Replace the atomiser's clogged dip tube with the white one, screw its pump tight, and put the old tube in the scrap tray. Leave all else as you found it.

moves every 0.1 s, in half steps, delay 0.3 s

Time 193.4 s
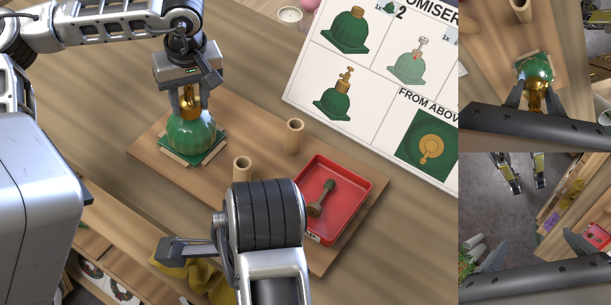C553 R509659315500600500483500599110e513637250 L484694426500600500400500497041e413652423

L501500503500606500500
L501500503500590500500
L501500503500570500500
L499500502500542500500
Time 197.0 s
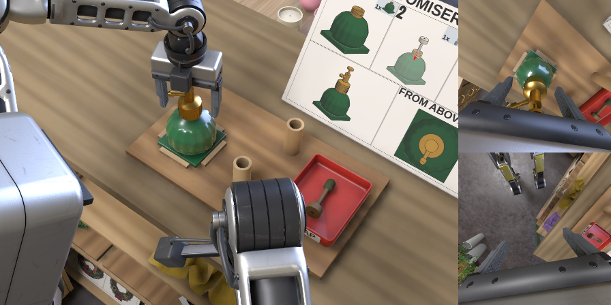C553 R509659315500600500483500599110e513637251 L484694426500600500600500507086e416623407

L500500500500392500500e500502500
L500500500500392500500
L500500500500396500500e512476481
L501498498500410500500e504490493
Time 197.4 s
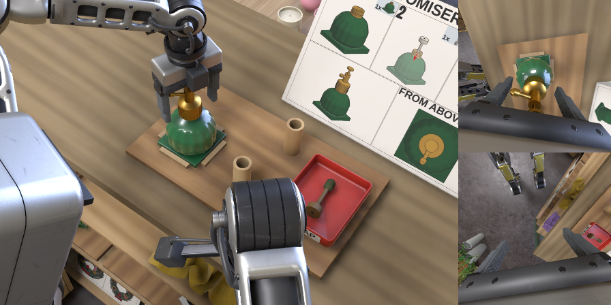C553 R509659315500600500483500599110e513637251 L484694426500600500571500571086e417623407

L500500500500432500500
L500500500500462500500
L500500500
hold
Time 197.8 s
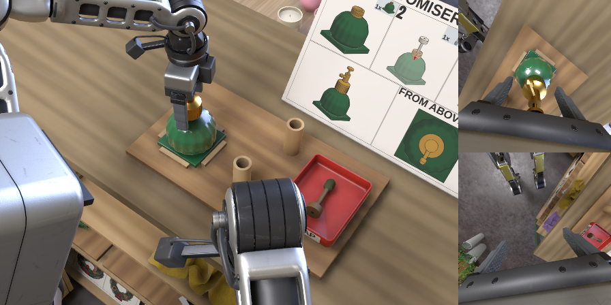C553 R509659315500600500483500599110e513637251 L484694426500600500508500600086e418620404

L500500500498500499460
L500500500498500499460
L500500500500500500460
L500500500500500500460
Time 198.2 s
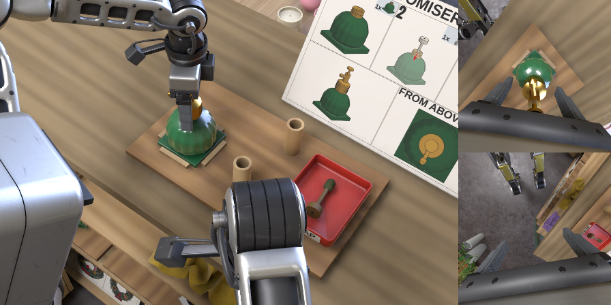C553 R509659315500600500483500599110e513637251 L484694426500600500506500600084e419619404

L500500500500500500460
L500500500500500500490
L500500500500506500490
L500500500500528500490
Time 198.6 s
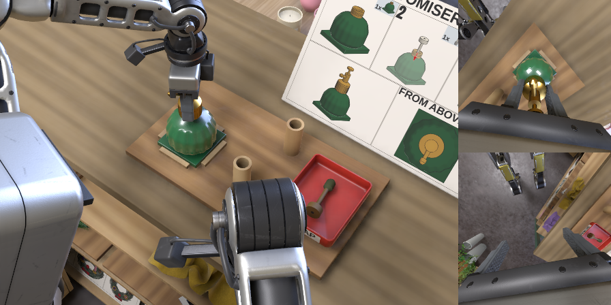C553 R509659315500600500483500599110e513637251 L484694426500600500506500600041e419619404

L500500500500554500500
L500500500500580500500
L500500500500600500500
L500500500500608500500
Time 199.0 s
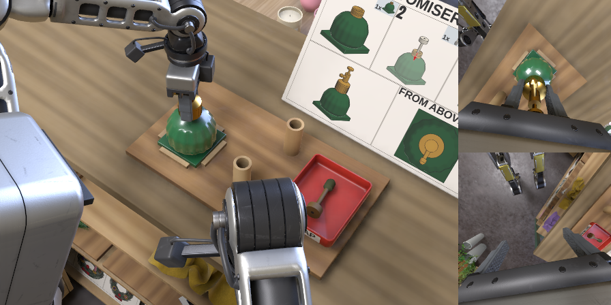C553 R509659315500600500483500599110e513637251 L484694426500600500527500596041e417621406

L500500500500608500500
L500500500500608500500
L500500500500608500500e489546529
L500500500500608500500
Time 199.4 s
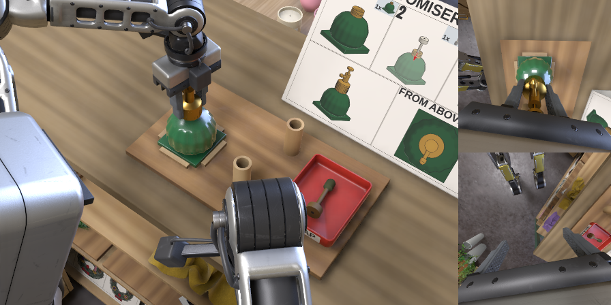C553 R509659315500600500483500599110e513637251 L484694426500600500591500540041e414629412

L500500500500608500500
L498500499500608500500
L498500499500608500500
L498500499500608500500
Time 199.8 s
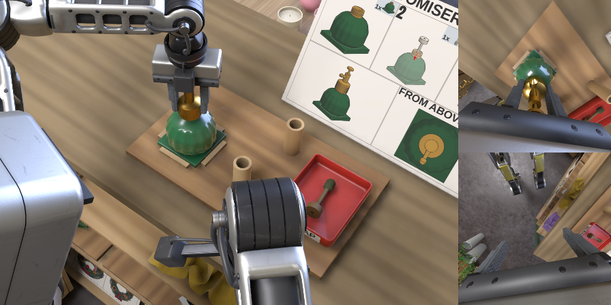C553 R509659315500600500483500599110e513637250 L484695426500600500595500470041e413639417

L498500499500608500500
L497500501500608500500
L497500501500608500500
L499500502502608501500
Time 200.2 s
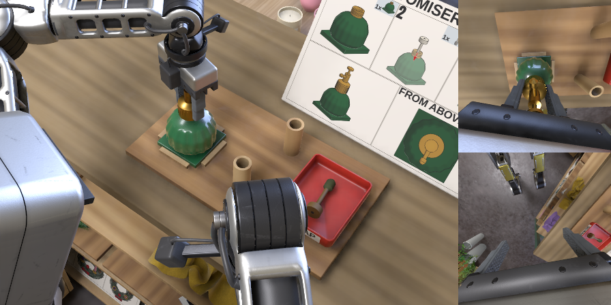C553 R509659315500600500483500599110e513637250 L484695426501600500534500406041e412646420

L499500502502608501500
L499500502502608501500
L499500502500608500500e500502500
L499500502500608500500
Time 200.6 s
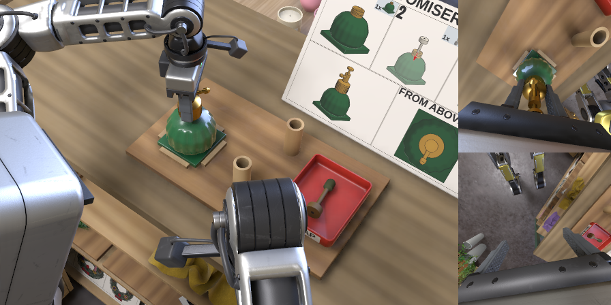C553 R509659315500600500483500599110e513637250 L484695426500600500464500407041e413652423

L499500502500608500500e499492497
L499500502500608500500e499490497
L499500502502608501500
L499500502502608501500e501494498
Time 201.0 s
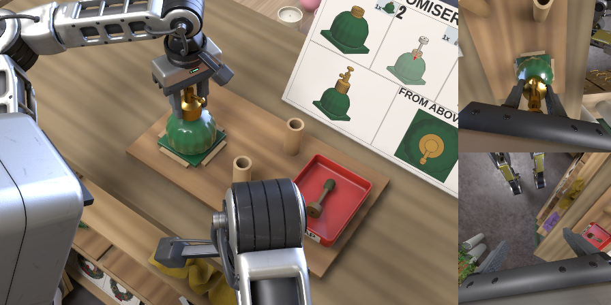C553 R509659315500600500483500599110e513637251 L484695426500600500407500463041e413653423

L499500502500604500500
L499500502500590500500
L499500502500570500500
L499500502500538500500
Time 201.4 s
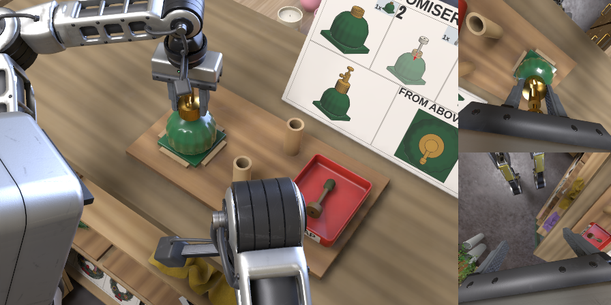C553 R509659315500600500483500599110e513637251 L484695426500600500413500549041e413653423

hold
L499500502500502500500
hold
hold
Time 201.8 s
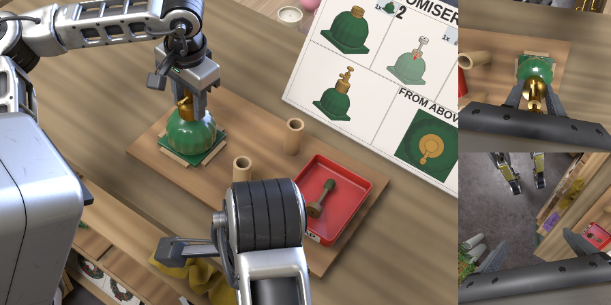C553 R509659315500600500483500599110e513637251 L484695426500600500427500569041e413655423

L499500502500508500500
L499500502500518500500
L499500502500520500500
L501500503500518500500
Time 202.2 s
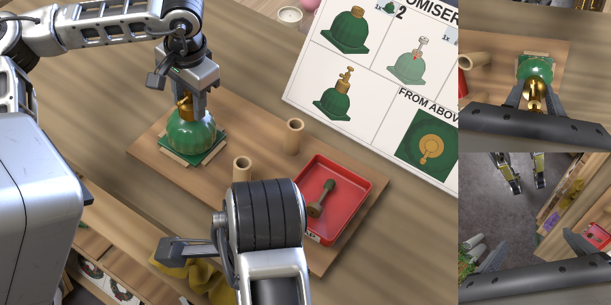C553 R509659315500600500483500599110e513637251 L484695426501600500430500571041e413655423

L501500503502518501500
L499500502502518501500
L499500502500514500500
L499500502500512500500
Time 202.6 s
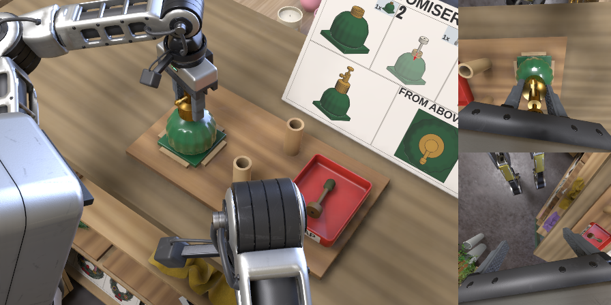C553 R509659315500600500483500599110e513637251 L484695426500600500439500580042e414656424

L499500502500510500500
hold
L499500502502506501500
hold
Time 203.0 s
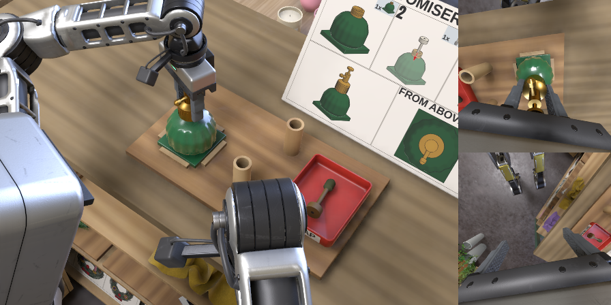C553 R509659315500600500483500599110e513637251 L484695426501600500446500584042e414657424

L497500501500504500500
L497500501500504500500
L497500501499508502500
L499500502501510503500
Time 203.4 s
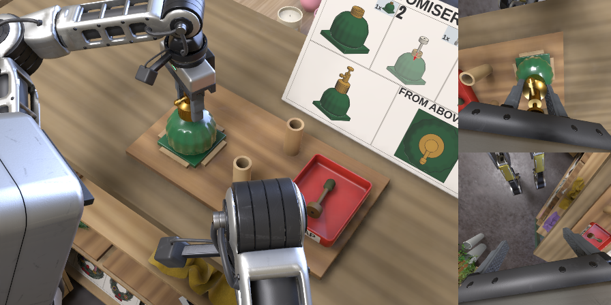C553 R509659315500600500483500599110e513637251 L484695426501600500448500585042e414657424

hold
hold
L497500501500502500530
hold
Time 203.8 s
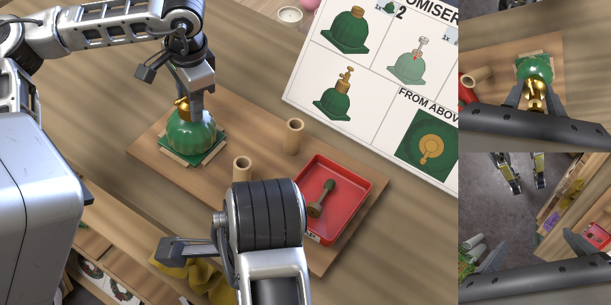C553 R509659315500600500483500599110e513637251 L485695426500600500452500588042e414657424

hold
hold
L500498500e499490497
L500486500e499476494
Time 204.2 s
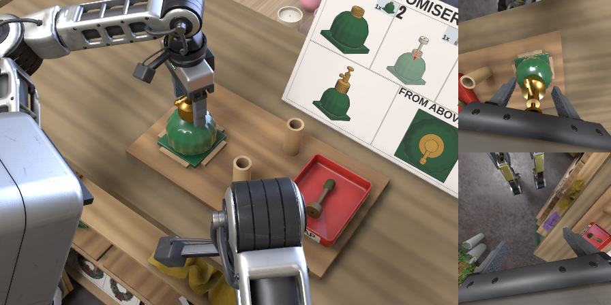C553 R509659315500600500483500599110e513637251 L484695426500600500452500588072e414657424

L500468500e498468492
L500442500e505458489
L500420500e508448484
L499408497
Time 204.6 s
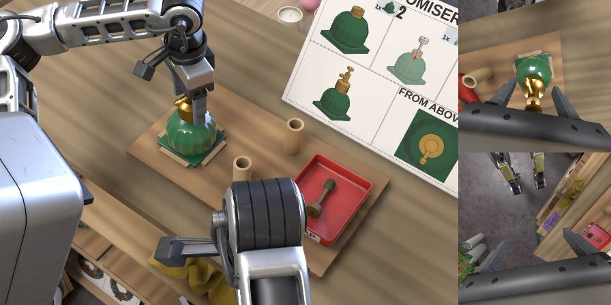C553 R509659315500600500483500599110e513637251 L484691426500600500452500588072e414653423

L497406493
L491414485e500434467
L483426478e489440465
L483448478
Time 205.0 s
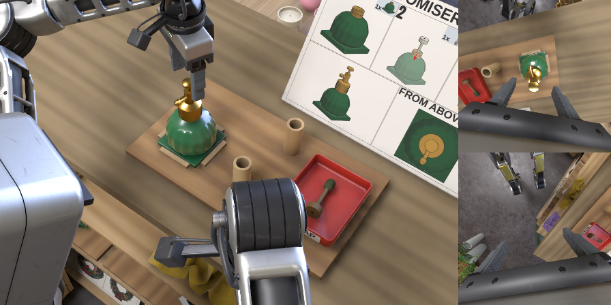C553 R509659315500600500483500599110e513637251 L484672426500600500453500588072e416640419

L488472485
L494488494
hold
hold
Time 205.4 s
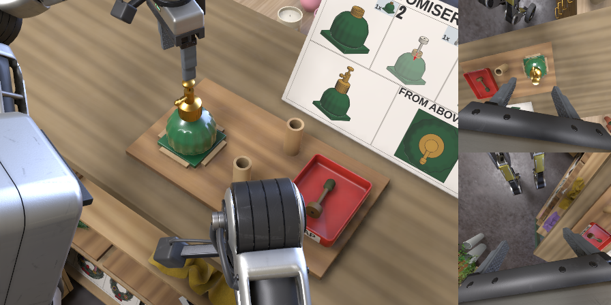C553 R509659315500600500483500599110e513637251 L481661421500600500453500588072e414632413

hold
hold
hold
hold
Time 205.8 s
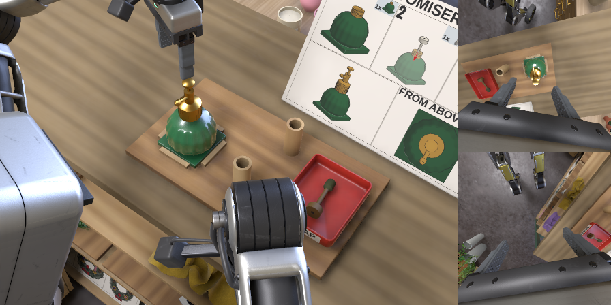C553 R509659315500600500483500599110e513637251 L480660421500600500452500588072e414632413

hold
hold
hold
hold
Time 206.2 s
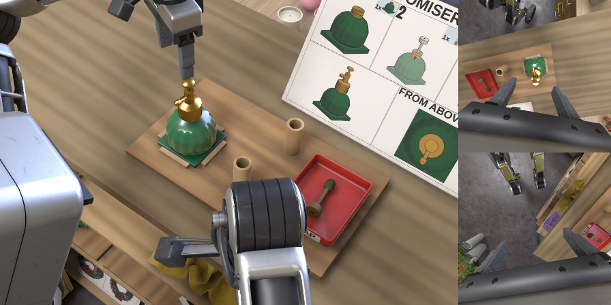C553 R509659315500600500483500599110e513637251 L480660421500600500452500588072e414632413

hold
hold
hold
hold
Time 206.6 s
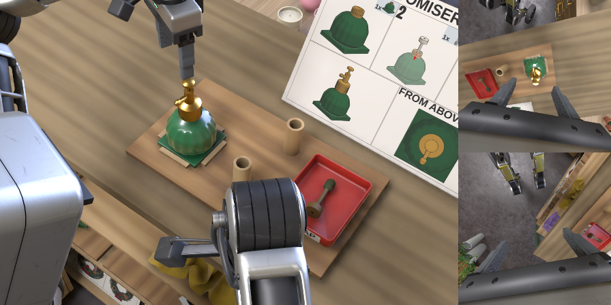C553 R509659315500600500483500599110e513637251 L480660421500600500452500588072e414632413

done
